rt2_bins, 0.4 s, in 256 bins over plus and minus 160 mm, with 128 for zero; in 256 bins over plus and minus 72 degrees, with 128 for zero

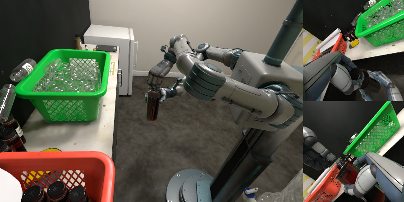R 490 -11 153, 17 99 0, 99 -17 0, 56, tips 15 12 123, 21 82 123, 3 82 124, -13 82 120, -29 77 107. L 495 -5 235, 0 1 -100, -65 -76 0, 33, tips 17 -22 122, 21 -70 123, 5 -70 123, -12 -62 119, -27 -64 108. Camera 457 678 635, 5 -81 -58, -98 -15 12

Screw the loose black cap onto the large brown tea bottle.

0 128 128 128 128 128 128 143 128 128 128 128 128 128 128 128 128 128 128 128 128 129 127 129 128 130 128 128 127 204 128 128 128 128 128 128 128 128 128 128 128 128 128 128 128
